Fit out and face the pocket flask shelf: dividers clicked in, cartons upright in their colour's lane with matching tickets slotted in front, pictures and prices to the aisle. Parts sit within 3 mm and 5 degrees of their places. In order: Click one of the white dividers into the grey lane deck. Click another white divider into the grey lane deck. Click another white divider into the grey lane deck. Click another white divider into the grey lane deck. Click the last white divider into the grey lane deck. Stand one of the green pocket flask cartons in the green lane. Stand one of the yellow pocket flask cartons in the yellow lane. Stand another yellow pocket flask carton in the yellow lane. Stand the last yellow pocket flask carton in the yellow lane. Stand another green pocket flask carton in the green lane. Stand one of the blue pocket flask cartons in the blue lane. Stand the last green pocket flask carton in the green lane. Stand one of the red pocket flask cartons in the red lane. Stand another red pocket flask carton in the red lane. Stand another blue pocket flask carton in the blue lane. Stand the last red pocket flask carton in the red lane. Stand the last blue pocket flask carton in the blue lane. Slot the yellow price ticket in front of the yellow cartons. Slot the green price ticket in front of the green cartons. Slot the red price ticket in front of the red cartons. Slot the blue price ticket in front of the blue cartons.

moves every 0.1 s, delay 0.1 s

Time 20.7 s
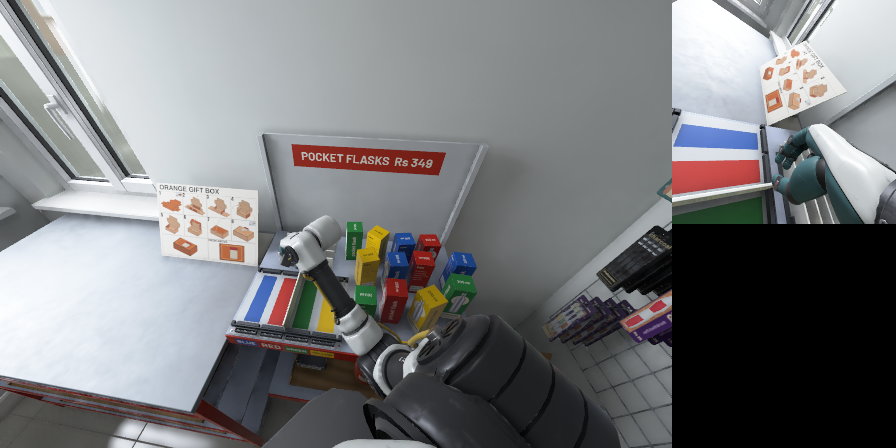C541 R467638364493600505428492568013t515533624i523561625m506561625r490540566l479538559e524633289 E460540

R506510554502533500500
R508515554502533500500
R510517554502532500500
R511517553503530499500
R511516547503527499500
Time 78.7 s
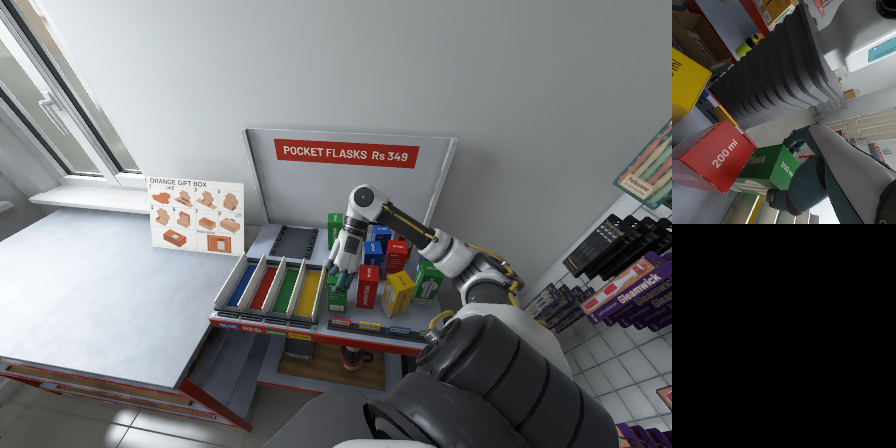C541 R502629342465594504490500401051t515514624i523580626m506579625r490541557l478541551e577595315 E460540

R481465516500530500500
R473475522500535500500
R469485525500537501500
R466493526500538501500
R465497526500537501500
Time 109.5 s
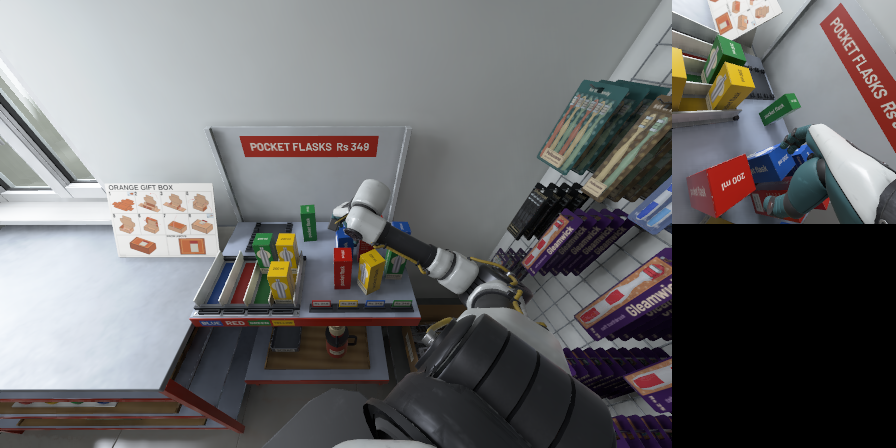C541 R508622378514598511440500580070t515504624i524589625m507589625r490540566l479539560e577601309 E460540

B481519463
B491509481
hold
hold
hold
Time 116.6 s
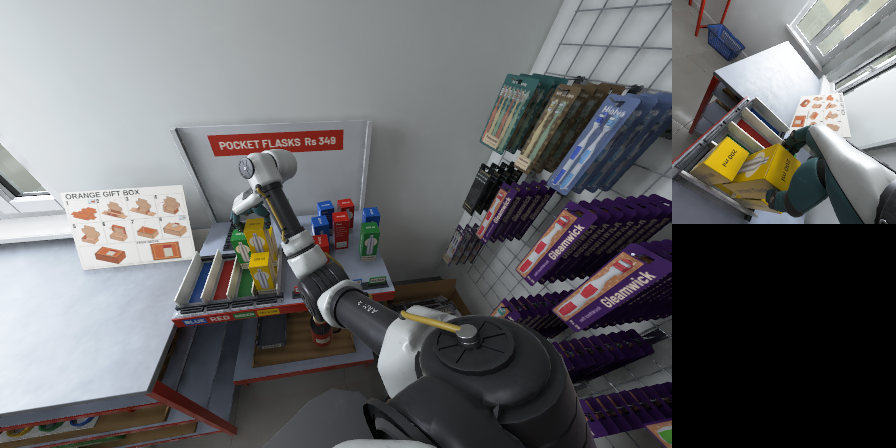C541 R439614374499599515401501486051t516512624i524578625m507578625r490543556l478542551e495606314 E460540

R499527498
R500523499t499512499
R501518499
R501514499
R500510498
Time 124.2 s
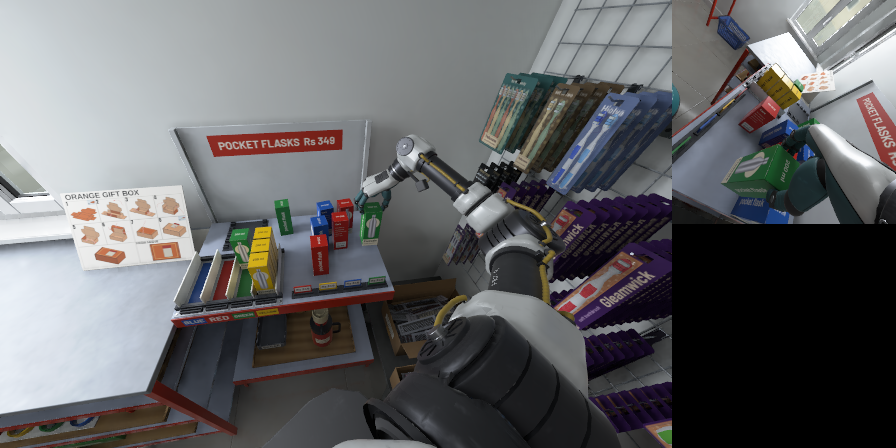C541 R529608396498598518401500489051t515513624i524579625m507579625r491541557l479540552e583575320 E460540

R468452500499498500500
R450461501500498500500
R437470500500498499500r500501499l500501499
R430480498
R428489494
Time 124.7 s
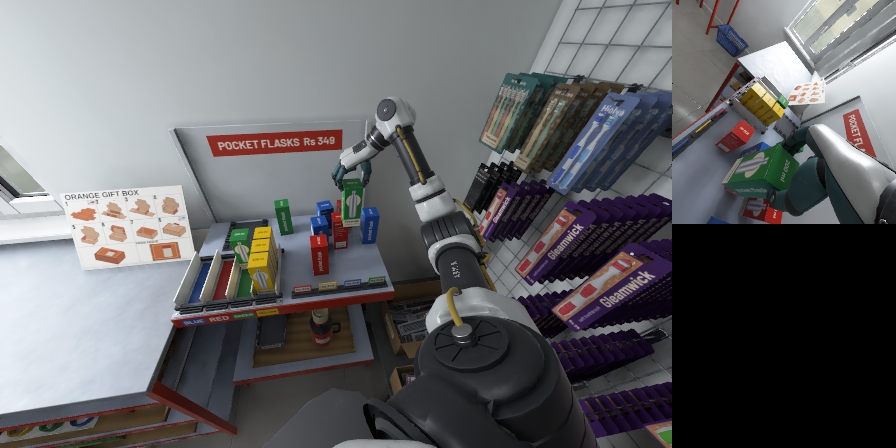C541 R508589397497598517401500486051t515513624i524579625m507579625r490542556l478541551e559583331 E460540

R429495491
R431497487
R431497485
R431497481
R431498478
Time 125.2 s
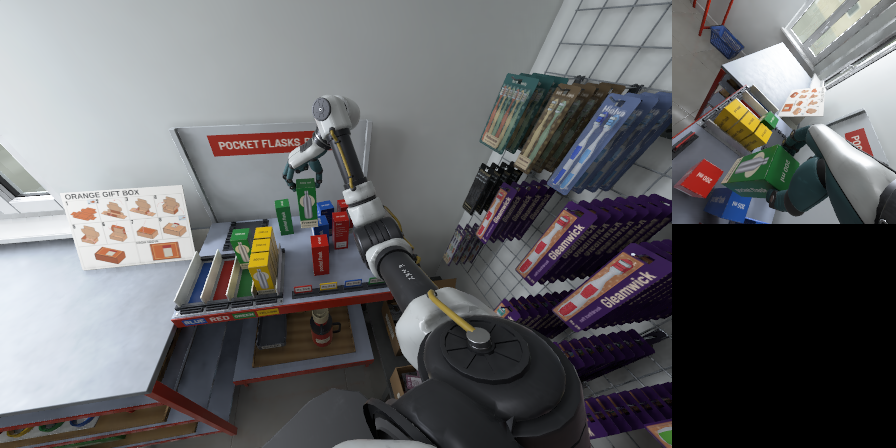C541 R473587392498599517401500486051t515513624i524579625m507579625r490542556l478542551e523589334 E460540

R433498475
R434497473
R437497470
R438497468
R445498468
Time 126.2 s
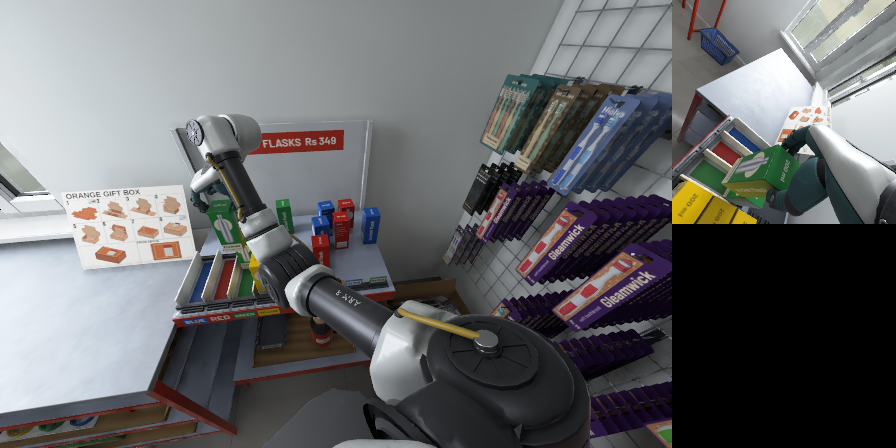C541 R422592369498598517401500486051t515513624i524579625m507579625r490542556l478542551e479589313 E460540

R500552498
R500547498
R500535498
R500523498
R500511498
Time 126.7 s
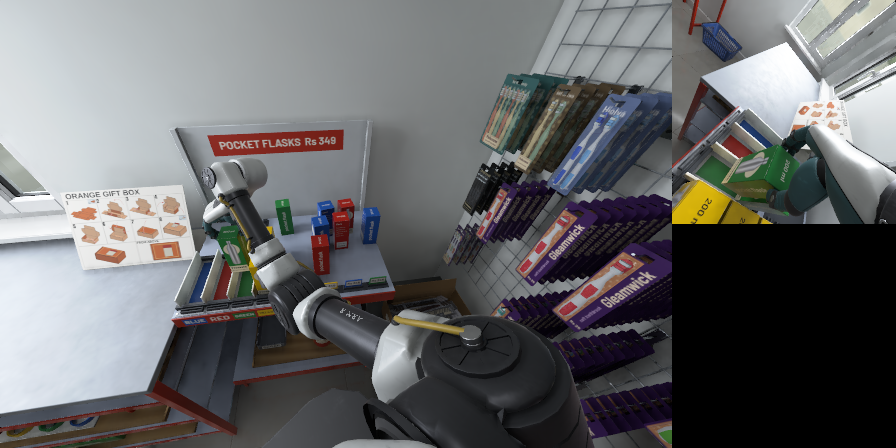C541 R421615368498599517401500486051t515513624i524579625m507579625r490542556l478542551e482602307 E460540

R500503498
hold
hold
hold
hold
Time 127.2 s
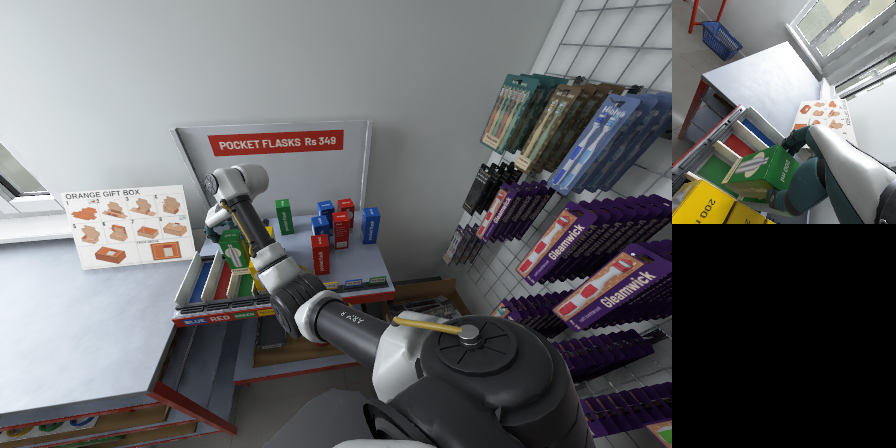C541 R421617368498598517401500486051t515513624i524579625m507579625r490542556l478542551e483604306 E460540

hold
R500497499
hold
Rt499513499i500495500r500501500
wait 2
R500504501
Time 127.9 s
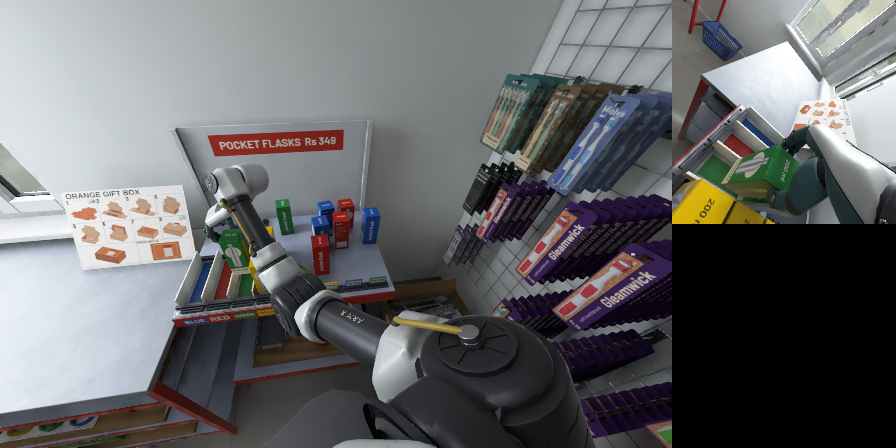C541 R421617368498598517401500486051t514513624i524579626m507579625r490543556l478542551e483603306 E460540

R500511503501500500500
R499519504t501512498i499494499
R499522504501500501500
R499522502
R500519500501500500500
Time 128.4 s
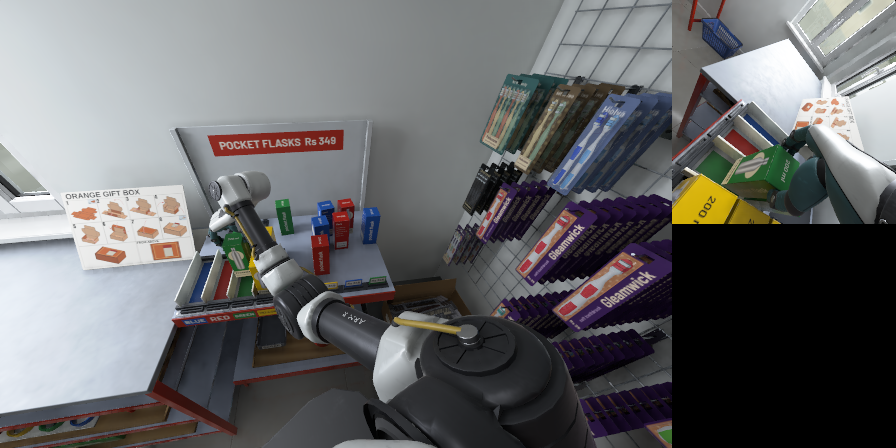C541 R421624371497598518401500486051t514513624i524579625m507579625r490543556l478542551e484605306 E460540

R500514498
R500510498
R500507498
R500504498t501509499i500496499m499496499
Rt500503500i500499500m500498500
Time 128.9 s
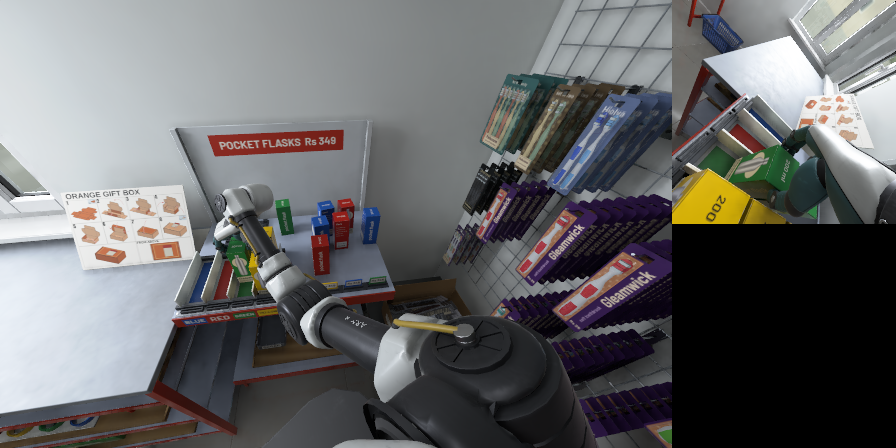C541 R421632371497598519401500486051t514513624i524579625m507579625r490543556l478542551e486608305 E460540

Rt500499500i500501500m500501500
Rt500497500i500503500m500503500
Ri500503500m500504500
Rt500498500
hold
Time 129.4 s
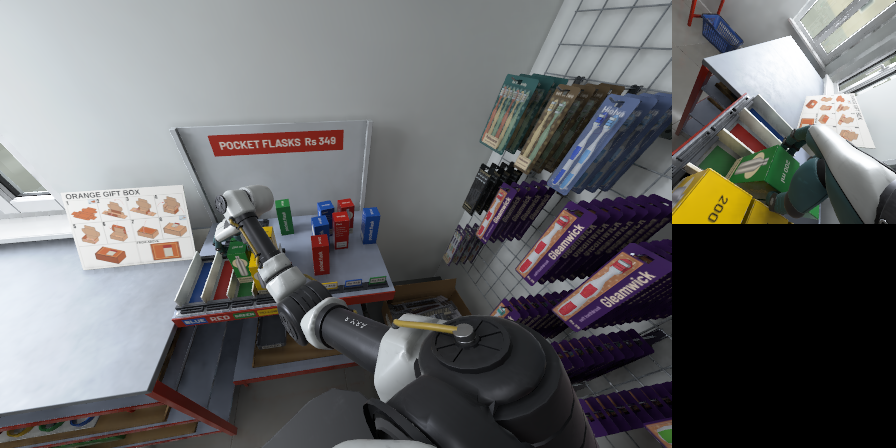C541 R421633371497598519401500486057t514510624i524582625m506583626r490543556l478542551e486608304 E460540

Ri500501500
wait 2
R500497499
Rt501506500i500495500m500495500r500497510l501497509
hold
Rt501506500i500495500m500495500
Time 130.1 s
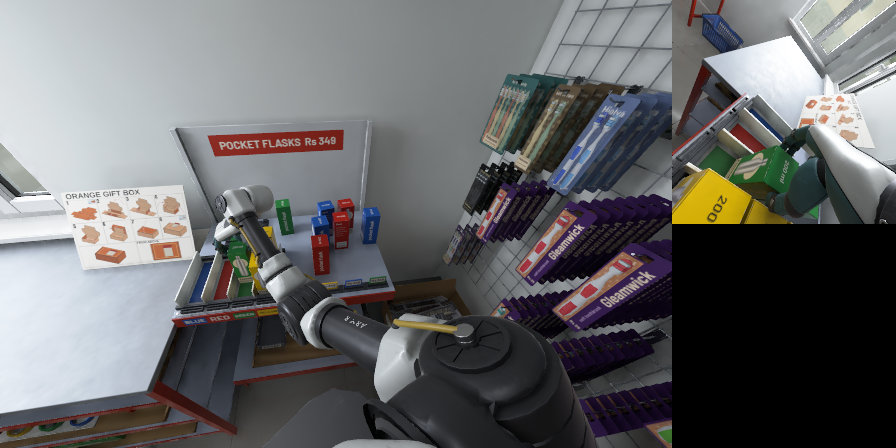C541 R421633371497598519401500486057t514510624i524582625m506582626r490542558l479540553e486608305 E460540

Rt500502500i500499500m500499499
Rt500507500i499498500m500497499r500501499l500501499
Rt501511500i499496500m500496499r500500497l500500497
Rt501513499i499495499m500495499l501500497
Rt501513499i500494499m500493499r500500497l501500497
Rr500500497
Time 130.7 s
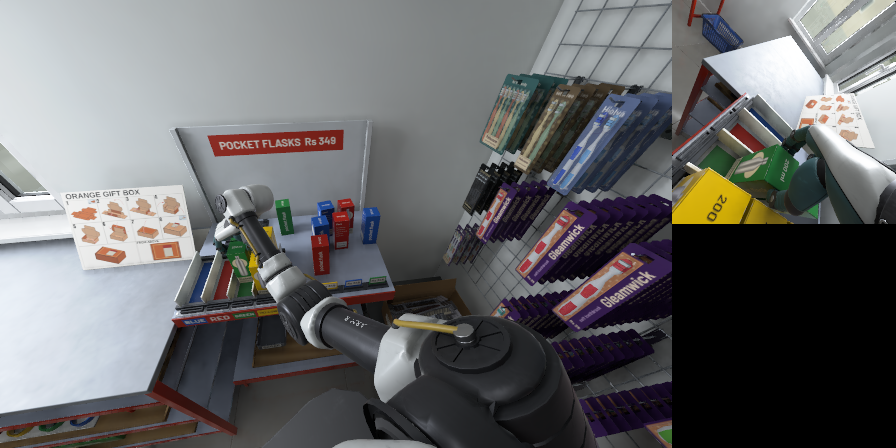C541 R421633371497598519401500486051t515513625i524579625m506580625r490540563l479539557e486608305 E460540

Ri500494500r500500497l500500498
R500497498r500500497l500500498
hold
R500496498r500501497l500501498
R500493499
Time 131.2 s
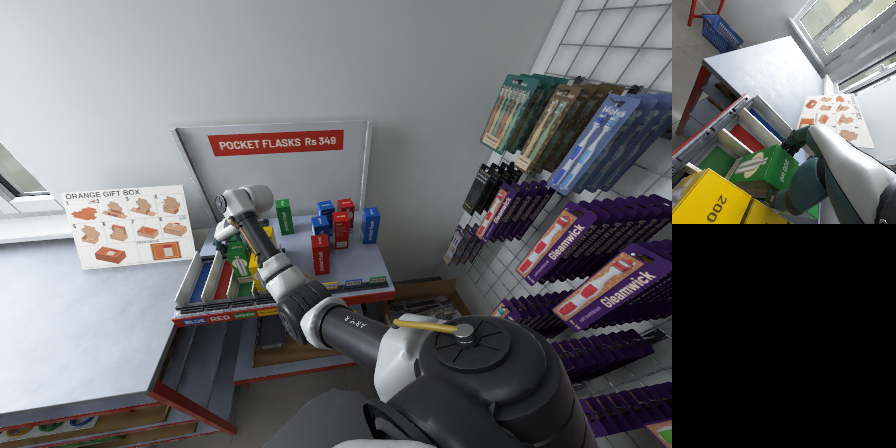C541 R421633371497598519401500486051t515513625i524579626m507579625r491540559l479539554e486608304 E460540

R500492499
R500493499r499501499l500501499
R500496498
R500496498
Rr500501499l500501499
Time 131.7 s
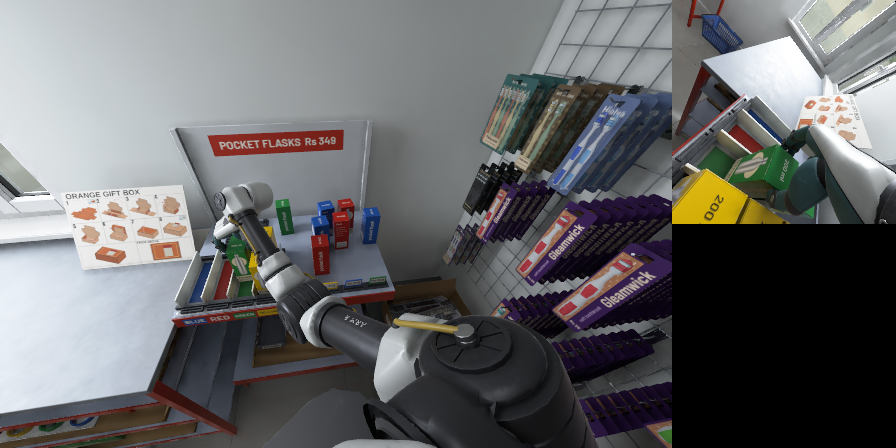C541 R421631371497598519401500486051t515513625i524579626m507579625r490541557l478541552e486607305 E460540

hold
hold
R499498499499502500500
R499498499498503501500
R499500499
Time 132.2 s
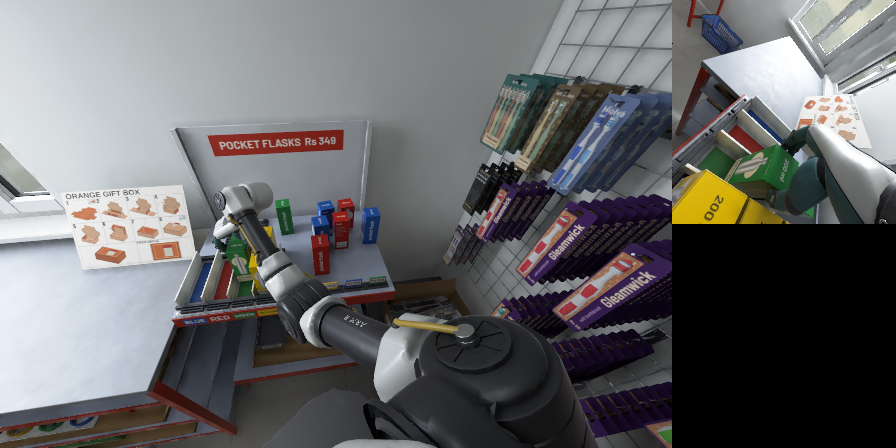C541 R421631371497598518401500487051t515513625i524579626m507579625r490542556l478542551e485607305 E460540

R500502499500501500500
R500504498
R500504498t500509499i499496499m500496499r500501500
Rt500503500i500499500m500498500
Rt500499500i500501500m500501500r500499500
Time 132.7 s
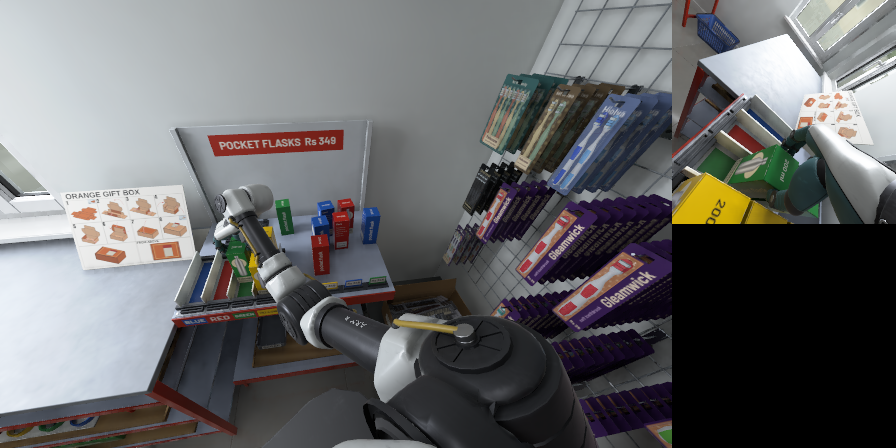C541 R421633371497598517401499489051t515513625i524579626m507579625r490542556l478542551e486608304 E460540

Rt500497500i500503500m500503500r500499500
Rt500497500i500503500m500503500
hold
Rt500499500i500502500r500499502l500499502
Rt500501500r500499503l500499503
Rr500499507l501498506
hold
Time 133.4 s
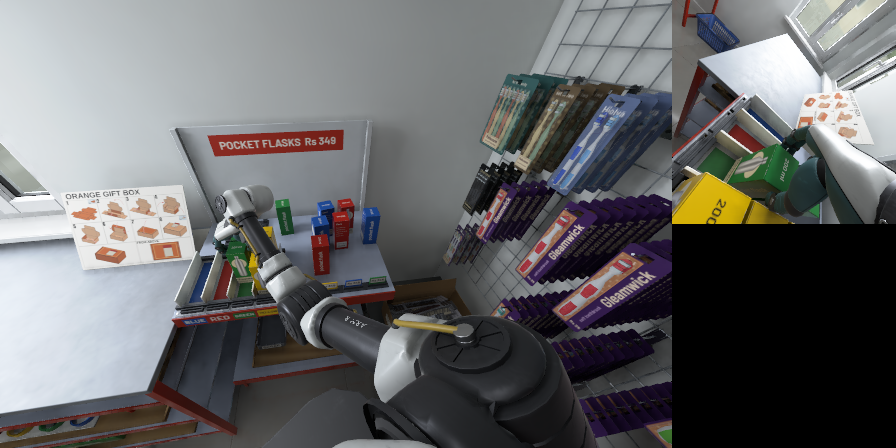C541 R421633371497598517401499489058t515509625i524583626m507583626r490541558l478541553e486608305 E460540

Rl500500503
Rr500500502l500500502
R500494499r500500502l500500502
R500488499r500500502
R504478501
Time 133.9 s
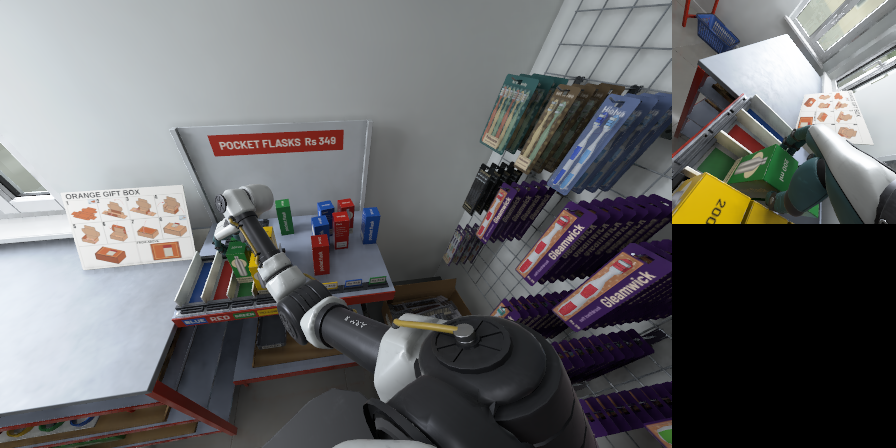C541 R421632371497598517401499489058t515510625i524583625m507583626r490540565l478540559e486608305 E460540

R511470503
R525467511t500494500i500506500m500507500
R541470519
R554480525501500500500
R561490528
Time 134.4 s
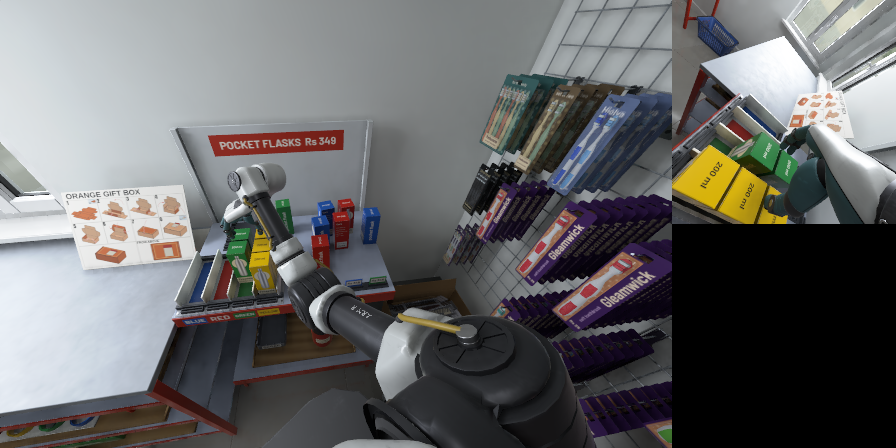C541 R433619377497598518401499489068t515505625i524589626m507589626r490540566l478540559e490605311 E460540

R562497527502500500500
R563498527502500500500
R562498526503500500500
R563499526503500500500
R563500525503500500500
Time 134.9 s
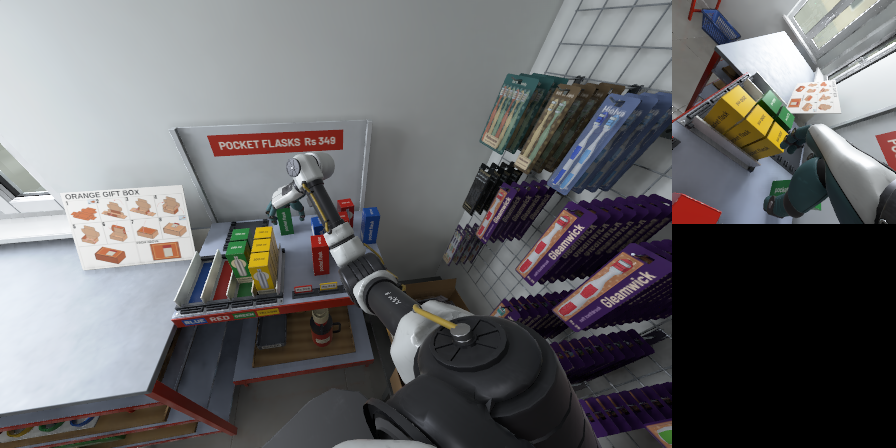C541 R461618390497598521401499489070t515504625i524589625m507590626r490540566l478540559e516606322 E460540

R563502525503500500500
R562503524504500501500
R563504523504500501500
R563505523504500500500
R563505523504500500500
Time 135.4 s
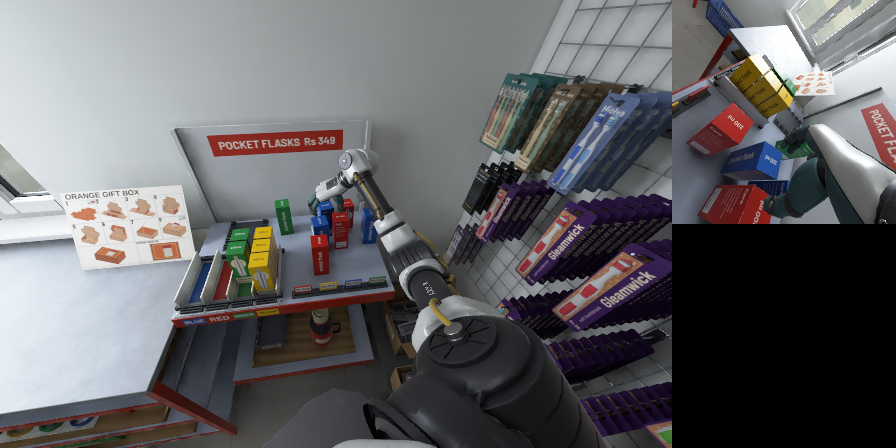C541 R496620405496596527401499488070t515504625i524589625m507590626r490540566l478540559e544601327 E460540

R562507522504500500500
R560507521504500500500
R554507518503500500500
R545505514503500500500
R533503509
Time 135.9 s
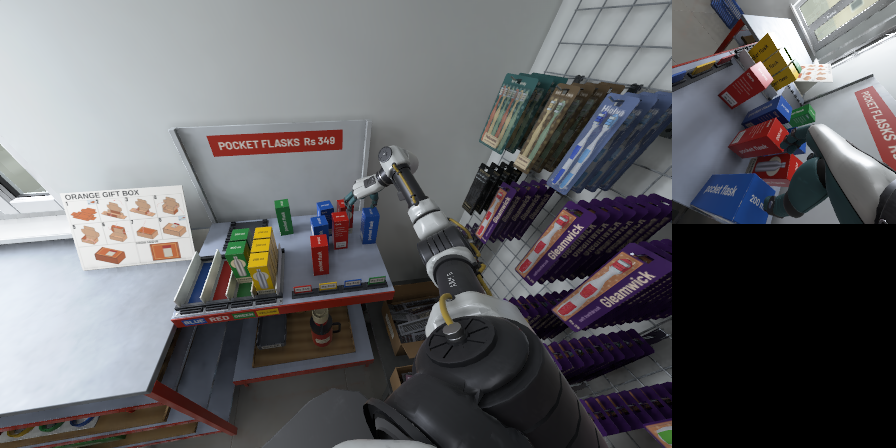C541 R525624416495594533401499488070t515504625i524589625m507590626r490540566l478540559e558591328 E460540

R521502505
R511500502
R504499500
hold
hold
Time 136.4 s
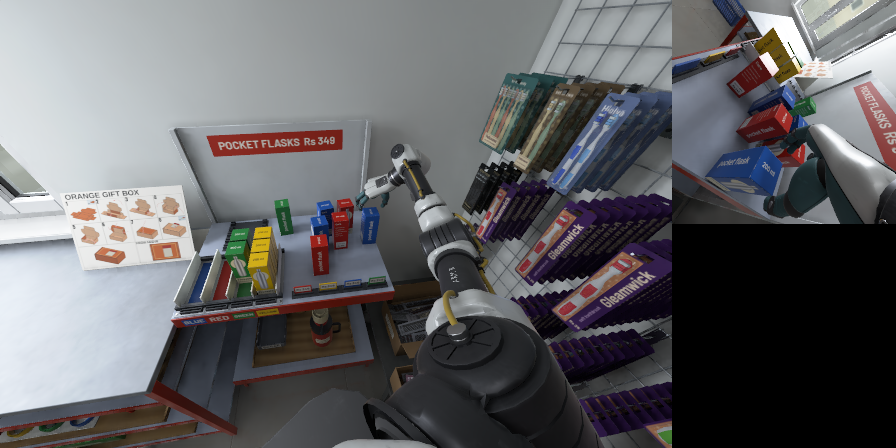C541 R533625419495594534401499488070t515504625i524589625m507590626r490540566l478540559e559587330 E460540

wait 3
R499499496
hold
R500498497
hold
hold
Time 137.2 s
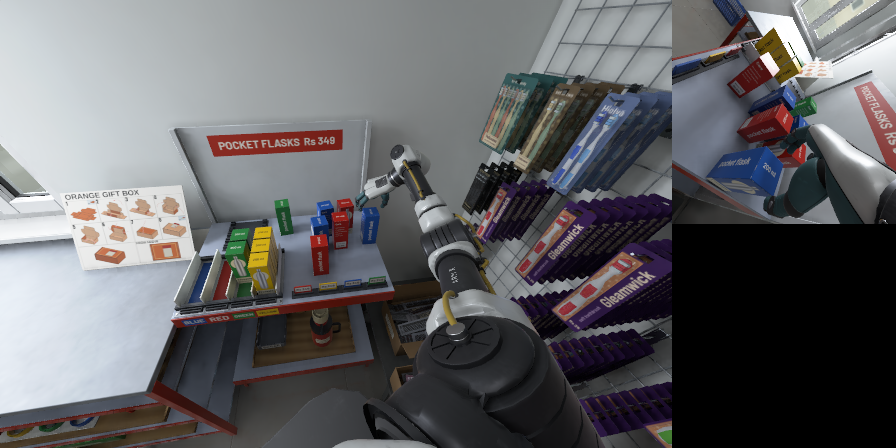C541 R533625419496594534401500488070t515504625i524589625m507590626r490540566l478540559e559587329 E460540

hold
R500506497
R499515497t500504500i500495500m499495500
R499519497
R499516497t500504500i500495500m500495500
R499511497t500504500i500495500m500495500
R499506497i500495500m500495500
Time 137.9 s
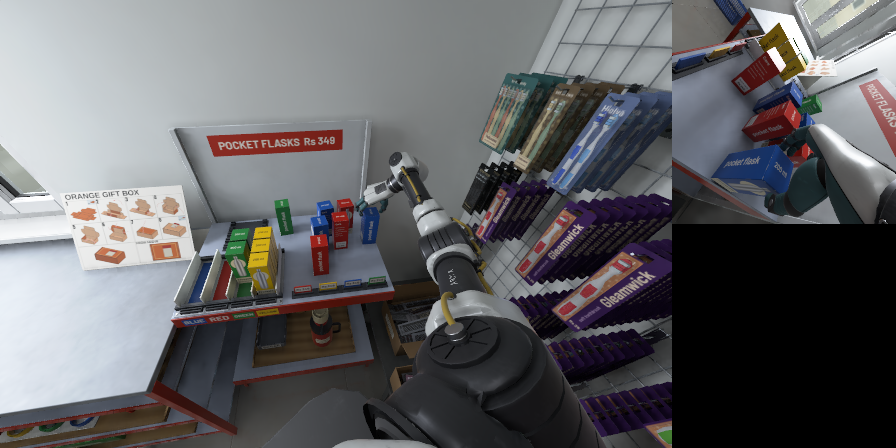C541 R533632419496594534401500488062t515508625i524584625m506585626r490540566l478540559e558589329 E460540

R500502498t500504500i500495500m500495500
Rt500504500i500495500m500495500
Rt500499500i500499500m500499500
Rt500504500i499498500m500498500
Rt501509500i499497500m500497499r500500497l501500498
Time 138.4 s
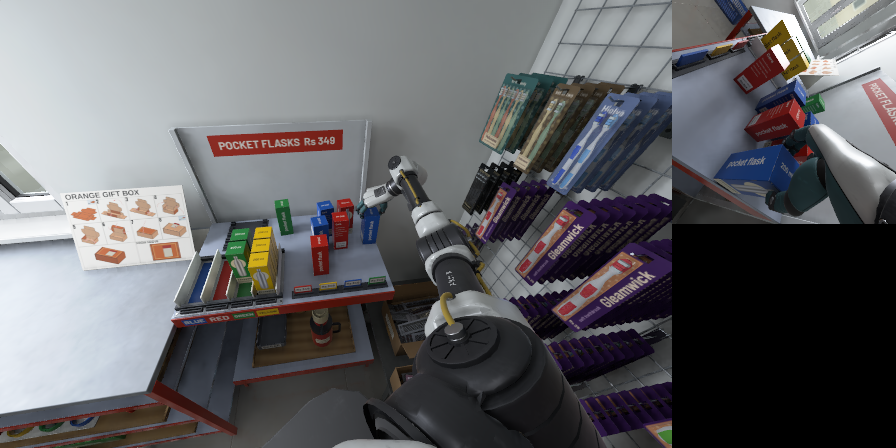C541 R533635419496594534401500488054t515510625i524579626m506579626r490540566l478540559e558590329 E460540

Rt501513499i499495499m500495498
Rt501511499r500500497l501500497
R499493497501501500500t500512499i500493499m500493499r500500497
R499486497501503500500l500500498
R500470498500506500500r500500497l500500498
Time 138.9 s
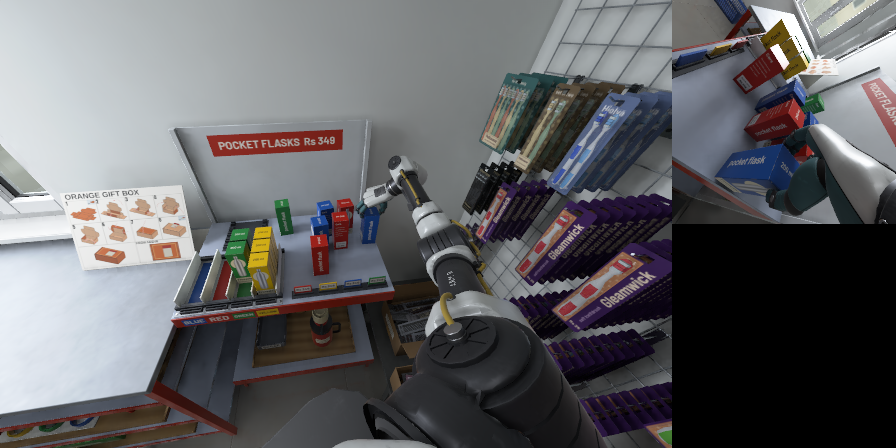C541 R533634418496594534401500489051t515512625i524579625m506579625r490540561l479540556e558590328 E460540

R500453498500510500500l500500498
R497437496500515500500r500501497l500501498
R492430494500518500500
R482431491500520500500l500501498
R470435488500521500500r499501498
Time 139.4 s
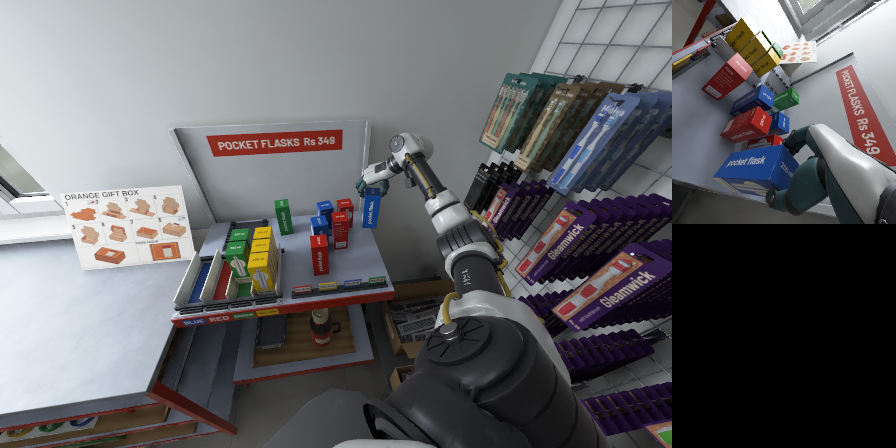C541 R531608418504594534401500512051t515512625i524578625m506578625r490541558l479541553e567585326 E460540

R457446485500522500500
R446455482500522500500
R439469479500522500500r500502499l500501499
R435483477500522500500
R439493478500520500500
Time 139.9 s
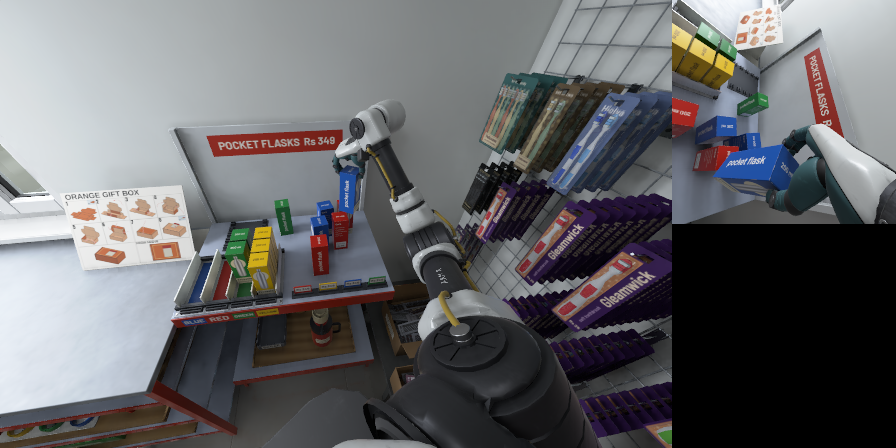C541 R508586410516594530412500547051t515512625i524578625m506578625r490543556l478542551e551590331 E460540

R448497480500516500500
R463498485500512500500
R476498489500508500500
R487498493
hold
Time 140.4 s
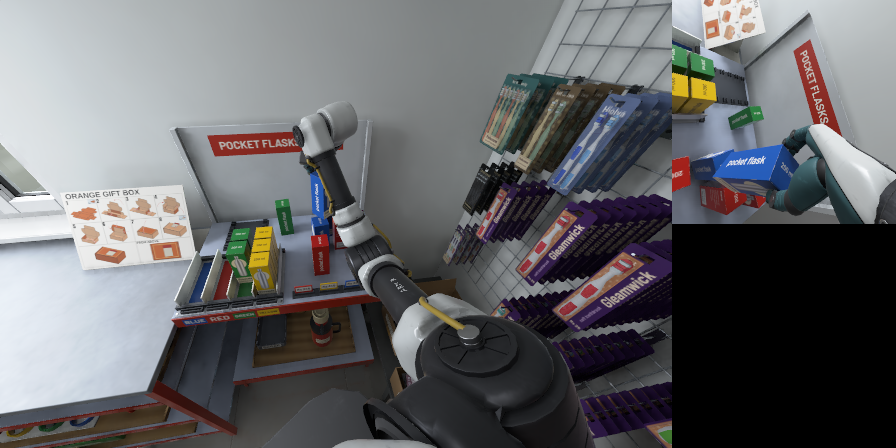C541 R489585402522594526425500566051t515512625i524578625m506578626r490543556l478542551e519598329 E460540

hold
hold
hold
B501501500
B505505504
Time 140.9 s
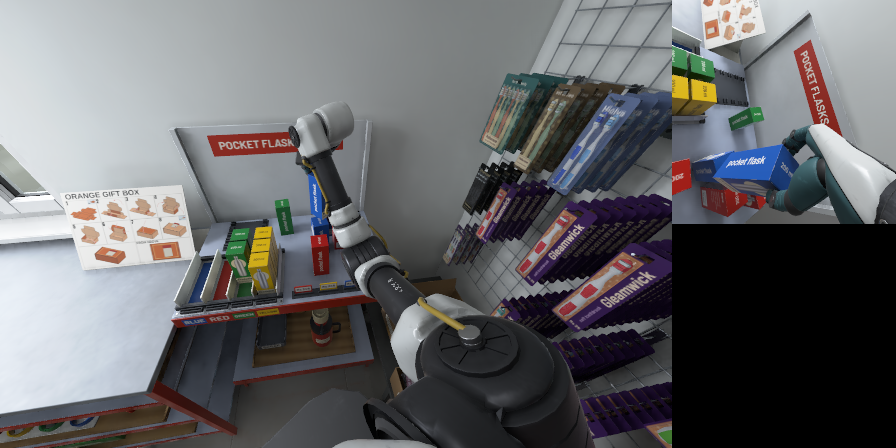C541 R488585402522594526425500566051t515512625i524578625m506578626r490543556l478542551e517598328 E460540

B514512510
B524521516
B532529521
B537533525
R495499500 B539535527
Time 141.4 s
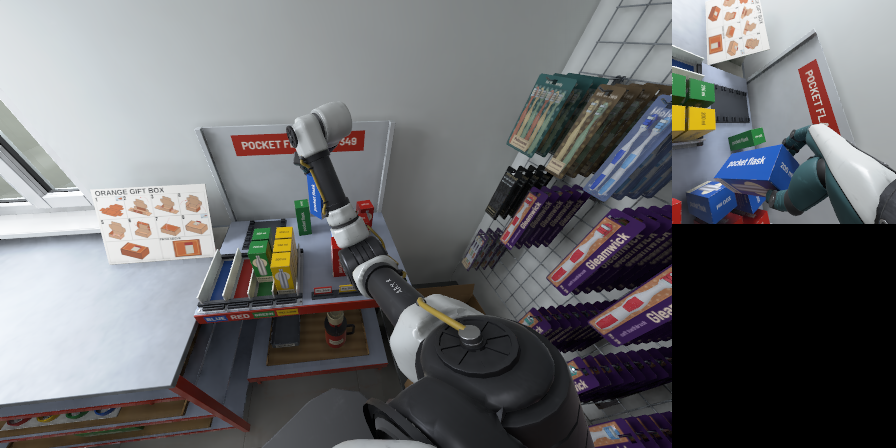C541 R486585402522594526425500566051t515512625i524578625m506578626r490543556l478542551e517598327 E460540

B537533525
B532529522
B524522517
B516515512
hold
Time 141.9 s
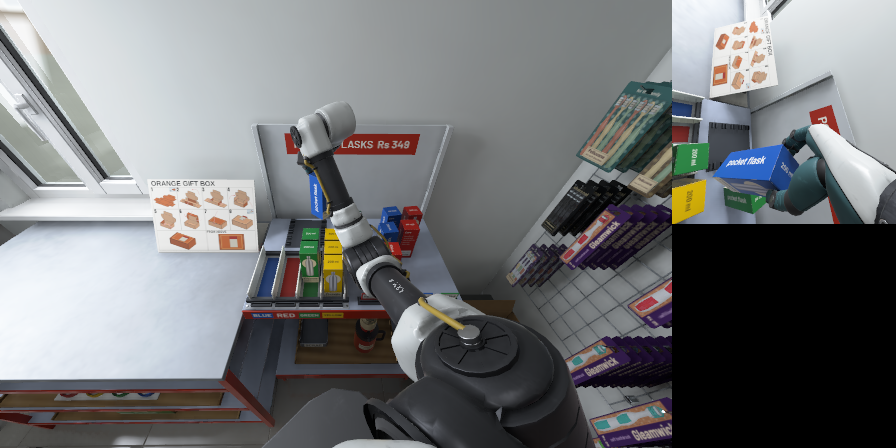C541 R489586402523594526425500566051t515512625i524578625m506578626r490543556l478542551e521598327 E460540

hold
hold
hold
hold
hold
